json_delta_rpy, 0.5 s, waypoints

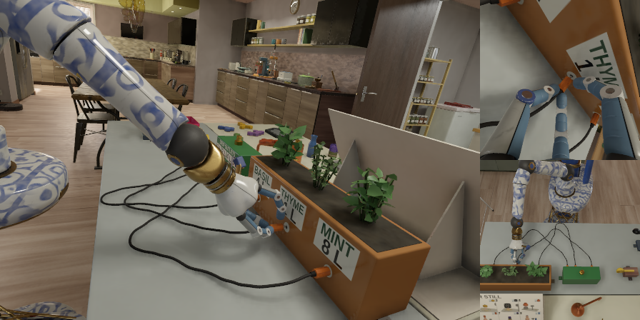R 693 -209 56, 71 8 -70, 43 -83 35, 19, tips 0 -10 147, 28 16 147, -8 8 146. Base. Camera 487 -693 376, 24 91 -33, 97 -22 11

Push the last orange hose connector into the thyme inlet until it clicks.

{"arm": {"position": {"x": 12.1, "y": -0.7, "z": -2.0}, "rotation": {"roll": 0.0, "pitch": 0.1, "yaw": 0.1}, "grip": 0.03, "thumb": {"thumb_x": 0.0, "thumb_y": 7.7, "thumb_z": -3.8}, "index": {"index_x": 0.0, "index_y": -0.6, "index_z": 0.1}, "middle": {"middle_x": 9.0, "middle_y": -8.8, "middle_z": -5.6}}, "base": {"forward": -0.1, "left": 0.1, "turn_left": 0.0}}
